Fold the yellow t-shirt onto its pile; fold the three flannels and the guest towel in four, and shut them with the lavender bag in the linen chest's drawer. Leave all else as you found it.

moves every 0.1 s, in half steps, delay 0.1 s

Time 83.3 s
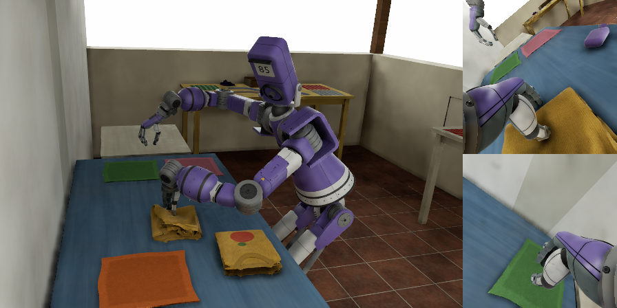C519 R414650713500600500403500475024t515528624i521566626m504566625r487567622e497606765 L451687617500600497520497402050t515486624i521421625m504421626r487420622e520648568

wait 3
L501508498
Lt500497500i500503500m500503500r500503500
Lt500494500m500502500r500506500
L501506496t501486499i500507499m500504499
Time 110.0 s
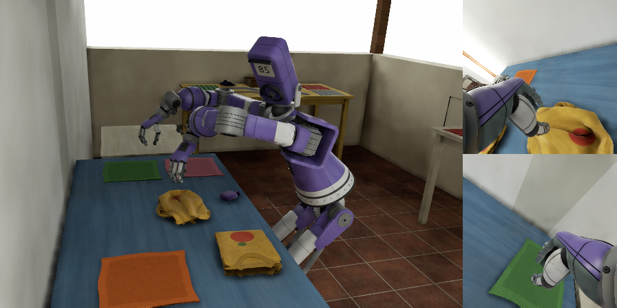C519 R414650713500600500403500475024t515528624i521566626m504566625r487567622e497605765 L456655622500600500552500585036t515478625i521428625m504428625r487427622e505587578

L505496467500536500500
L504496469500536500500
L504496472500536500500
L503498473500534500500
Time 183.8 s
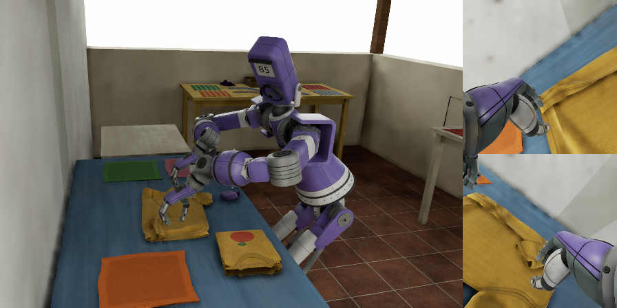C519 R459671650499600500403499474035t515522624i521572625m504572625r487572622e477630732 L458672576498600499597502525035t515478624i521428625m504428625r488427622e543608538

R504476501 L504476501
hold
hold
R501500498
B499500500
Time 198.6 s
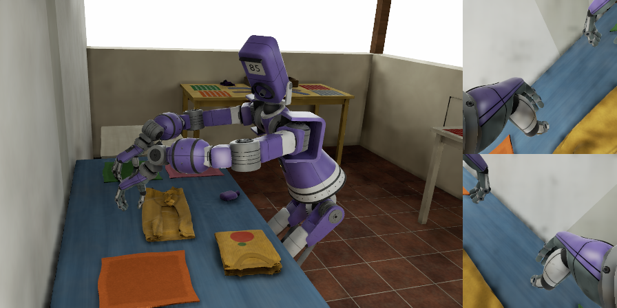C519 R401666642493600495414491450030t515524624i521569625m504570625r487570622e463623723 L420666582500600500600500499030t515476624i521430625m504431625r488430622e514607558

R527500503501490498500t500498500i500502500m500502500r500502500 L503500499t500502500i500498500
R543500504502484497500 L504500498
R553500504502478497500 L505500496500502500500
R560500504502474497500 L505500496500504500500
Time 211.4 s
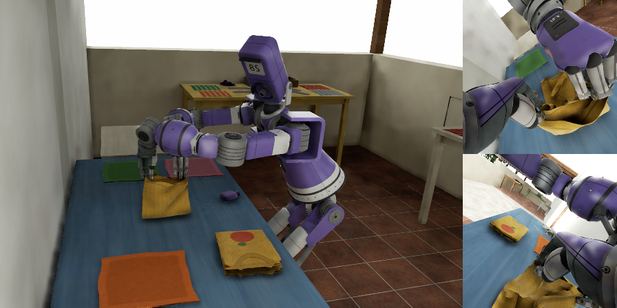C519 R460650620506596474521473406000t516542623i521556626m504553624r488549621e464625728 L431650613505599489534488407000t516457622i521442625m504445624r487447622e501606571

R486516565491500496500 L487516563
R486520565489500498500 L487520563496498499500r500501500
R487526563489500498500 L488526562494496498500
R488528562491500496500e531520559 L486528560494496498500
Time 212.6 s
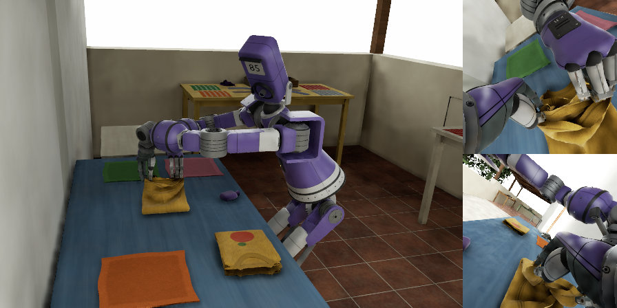C519 R453669656511589455519454413000t516542623i521556626m504553624r488549621e483639758 L424669648510597477539475411000t516457622i521442625m504445624r487448622e488612600

R493548532496500499500 L493548532497498498500
R497538522497500501500 L493536522498498499500
R497528515498500499500 L497528515
R497514508 L499514509
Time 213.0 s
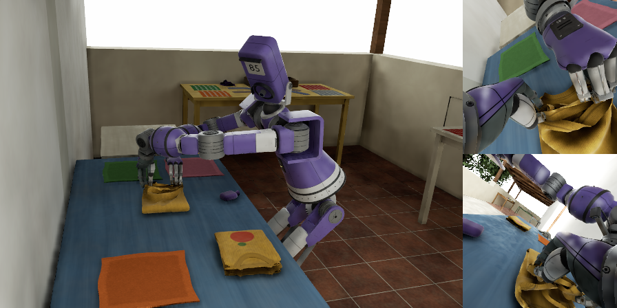C519 R452678662511587452519451415000t516542623i521556626m504553624r488549621e487642759 L422678653512596475540472412000t516457622i521442625m504445624r487448622e487616607

L499506502
hold
hold
hold
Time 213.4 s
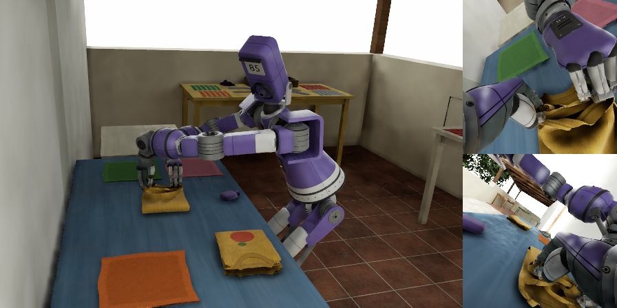C519 R451679662511587452519451415000t516542623i521556626m504553624r488549621e487642759 L422680654512596475540472412000t516457622i521442625m504445624r487448622e487617608

hold
Rt502515494i499487495m500497498r500502500 L500500500498498499500t501486495i499511496m501503499r500499500
R502502501t501506498i500493497m500500499r500505500 Lt500496499i500506498m501499500r500495500
Rt500492501i500504499m500508501r500512500 L501500503500500500500t500509501i500497499m500493501r500492499
R501502503502500501500t500493502i500502500m500505501r500508500 L501502503502500501500t499509502i500498500m500495501r500493500
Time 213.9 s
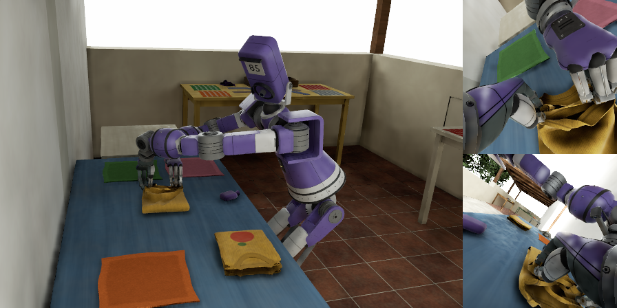C519 R452679662512587452519451415000t515541623i521557625m504555624r488554621e487642759 L422680654512596475540472413002t515459623i521442625m504443624r487444622e487617608

R499500504505500503500t499487502i500508500m500510501r500510500 L499502504503500502500t500515502i500492500m500491501r500490500
R499502504508500503500t499494501i500503500m500503500r500503500 L498502506503500502500t500507501i500496500m500497500r500495500
R498502506508500503500t500492500i500507500m500507500r500508500 L498500506505500503500t500508500i500493500m500493500r500492500
R497502508509500504500t500499500i500501500m500501500r500502500 L497502508505500503500t500501500i500498500m500498500r500498500
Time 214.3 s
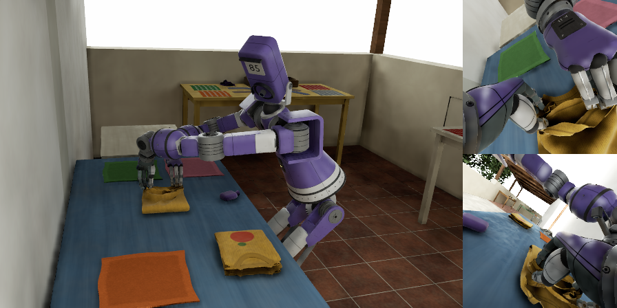C519 R451680663510589456520455413018t515530625i521563625m504563625r488563621e486641760 L422680655511597477541475412021t515471624i521436625m504436625r487435622e487617607

R499502509512500503500t500495500i500505500m500505500r500506500 L497502508505500503500t500503500i500496500m500496500r500496500
R498502511515500503500 L498502511507500504500t500502500i500498500e498498496
R494504513518500505500 L497502515509500504500
R491504518523500506500 L497502519513500506500
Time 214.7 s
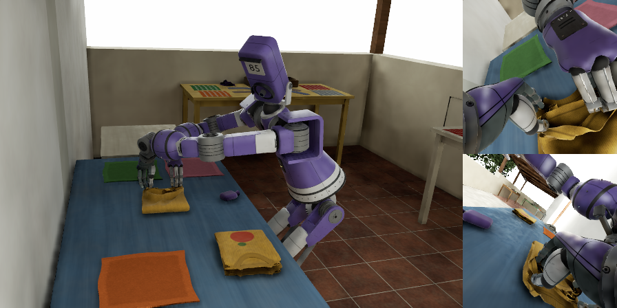C519 R451680666508593464521464409026t515526625i521567625m504567625r488568621e486639760 L422681657508598481541479411027t515474624i521432625m504432625r487432622e487618606

R487506523529500507500 L497504527519500508500
R485504526533500508500 L496504528521498509500
R487504520532500507500 L498504525518500509500
R490498515527500506500e482476491 L498498518516500508500
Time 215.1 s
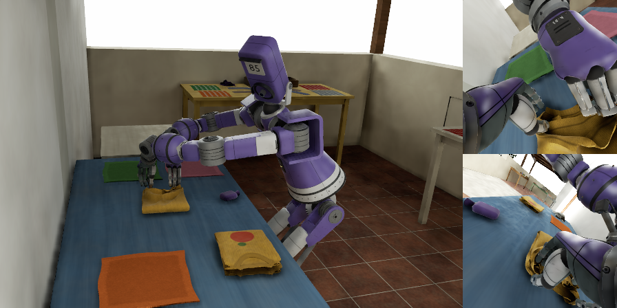C519 R448682672502599488522488403027t515526625i521568625m504568625r488569621e482634759 L420681664502600495542495409028t515475624i521432625m504432625r487431622e488621603

R496474502517500504500e482474491 L499476504511500505500
R504446491511500502500e484472492 L498448492508502503500
R511424476508500503500e479470484 L498424477506504502500
R513414466506500502500t500499500i500502500m500501500r500501500e476468479 L501418467503506502500t500501500i500499500m500499500r500499500
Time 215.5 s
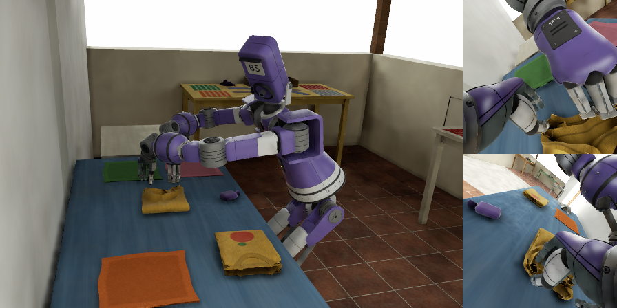C519 R448672671500600498522498402027t515526625i521568625m504568625r488569621e478628757 L420672663499600502541502409028t515475624i521432625m504432625r487431622e489618598

R516440458 L503440459502506501500
R516472451503498499500t500498500m500502500r500501500 L506474451500506500500t500503500i500497500m500497500r500497500
R518494437t500497500i500502500m500502500r500502500 L509496436501506498500r500498500
R520500422502498501500m500502500 L513502420503506499500t500503500i500497500m500497500r500497500
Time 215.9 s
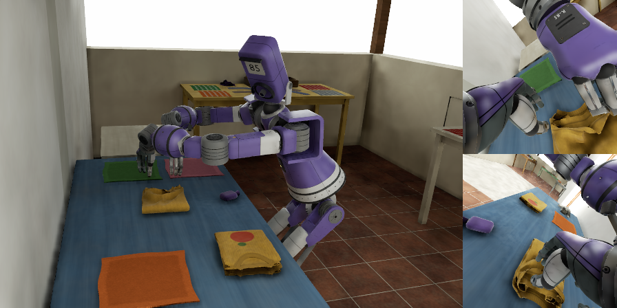C519 R451664662500600500523500403030t514524625i521570625m504569625r488570621e474625752 L421664655498600502537503407031t515476624i521430625m504430625r487429622e490615593

R525504411t501497500i500503500m500503500r500503500 L518504408503506499500e528504439
R528504408500496500500i500502500 L519504402500506500500t500503500i500497500m500497500r500497500e530500441
R526506410t500497500i500503500m500503500r500503500 L520506405500506500500e528502447
R523508415500498500500t500498500 L518508411500508500500t500503500i500498500m500497500r500498500
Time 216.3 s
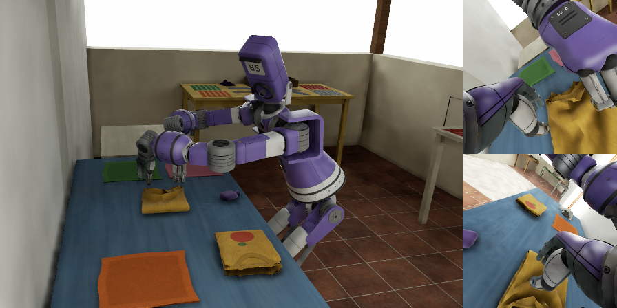C519 R457665641500600501525501403037t515521625i521573625m504573625r488573621e466627734 L425665633498600504533504406038t515480624i521426625m504426625r487426622e497617577

R520512427t500496500i500504500m500504500r500504500e484500437 L514512428501508498500t500504500i500497500m500497500r500497500
R518518440t500498500i500502500m500502500r500502500 L510520442501506498500
R513536456501498503500t500497500i500502500m500503500r500503500 L507536457502506501500i500498500m500498500r500497500
R510552466i500501500 L506550466502504501500
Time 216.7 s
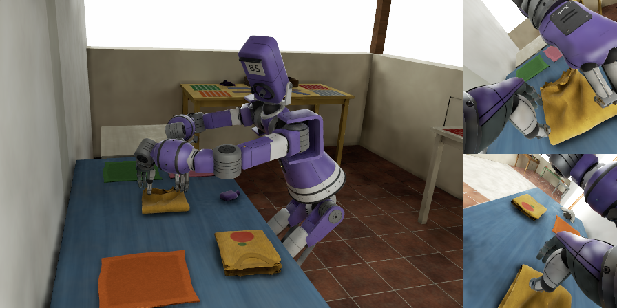C519 R460669628499600502526502403043t515518625i521576625m504576625r488577621e464629722 L427669620498600505528505404045t515483624i521423625m504423625r487423622e501620572

R507552476500500500500 L506552477502504501500r500499500
R504540483 L502542487
R502522494 L501522496
hold
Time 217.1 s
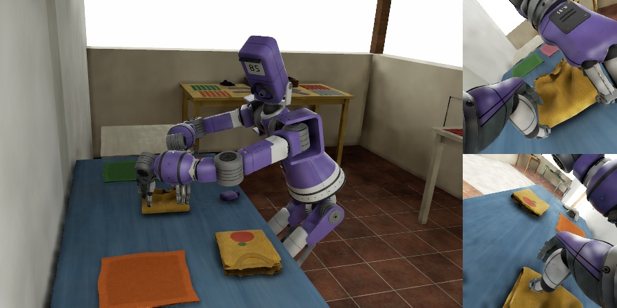C519 R461678624500600502526502403045t515517625i521577625m504578625r488578621e465633718 L428678616498600506526506404045t515483624i521423625m504423625r487422622e503625572

L500500500
hold
R498502499 L500502500
R498514499502500501500 L500514500501500498500
R497526501 L497526501
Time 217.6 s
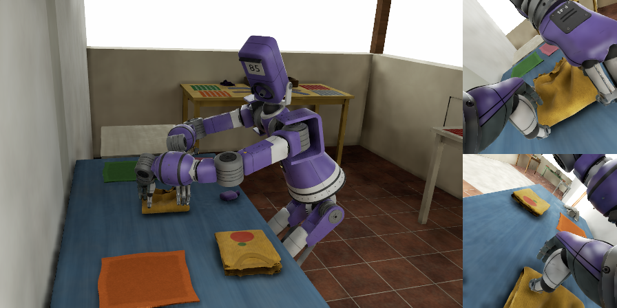C519 R461678624499600502526502403046t515517625i521577625m504578625r488578621e465634718 L428678616498600506526506404045t515483624i521423625m504423625r487422622e502625573

R497532501 L497534501501502498500
R497528501 L496530499
R500518500 L498518499
L500506500
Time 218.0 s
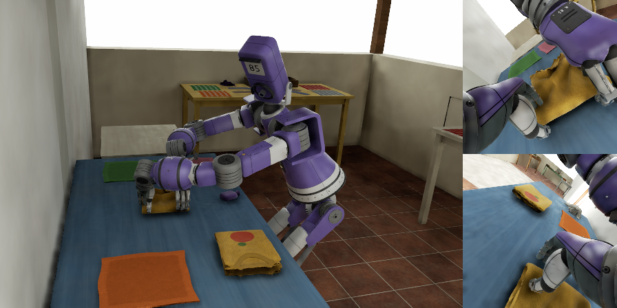C519 R461684624499600502526503403046t515517625i521577625m504578625r488578621e466636718 L427684616499600507525507403045t515483624i521423625m504423625r487422622e501629575

R500502500
hold
L500502500
R499502502 L500504500
R500506500 L500506500
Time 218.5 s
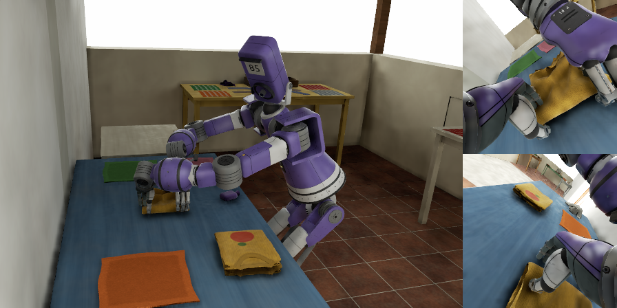C519 R461685624499600502526503403046t515517625i521577625m504578625r488578621e466637718 L427685616499600507525507403045t515483624i521423625m504423625r487422622e502629575

R500508500 L500508500
R500508500 L500508500
R500508500 L500508500
R500508500t500499500 L499508502
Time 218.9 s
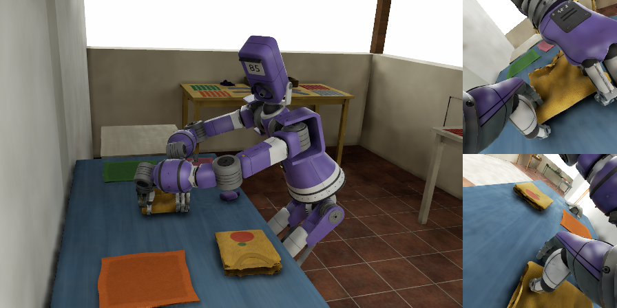C519 R461686624499600502526503403045t515517625i521577625m504578625r488578621e466637718 L427686616499600507525507403045t515483624i521423625m504423625r487422622e502629575

R500508500 L499508502
L500508500
R499506502501500498500 L500508500500500500500i499499501
R499506502 Lm500499501
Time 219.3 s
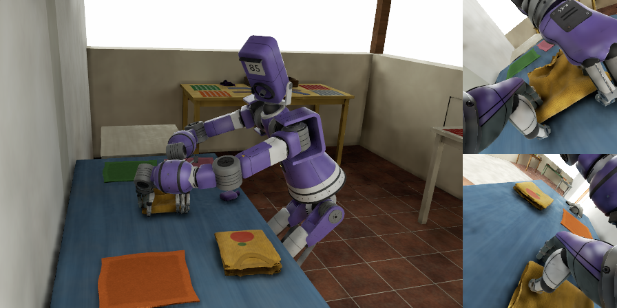C519 R461687624499600503526503403046t515516624i521577625m504578625r488578621e466637718 L427687616499600507525507404045t515483624i521424625m504423625r487422622e501630576

R500506500500500500500 L500508500i500498501
R500508500t500499500
hold
Rt500502500i500498500m500497500r500497500 L500510500i500501500m500500501r500503500
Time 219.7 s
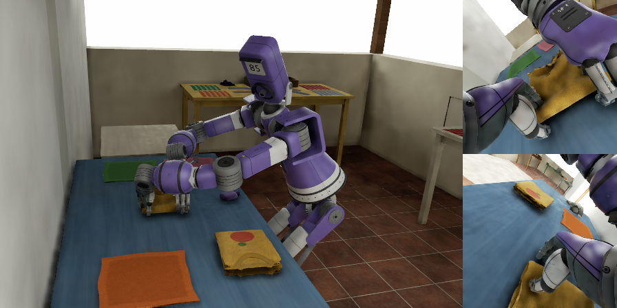C519 R461687624499600503526503403046t515516624i521577625m504578625r488578621e466637718 L427687617498600507525508404045t515483624i521424626m504423625r487422622e502630576

R499506502t500506500i500496500m500498500r500494500 Lt501494500i500504500m500502500r500508500
R499508504t500502500i500498500m500498500r500498500 L501508503t500498500i500503500m500502500r500502500
R499508504t500503500i500498500m500499500r500496500 L499508504t501495500i500503500m500502500r500505500
R499506504t500511498i500494499m500496499r500495500 L499510502t501488498i500508498m500504499r500505500
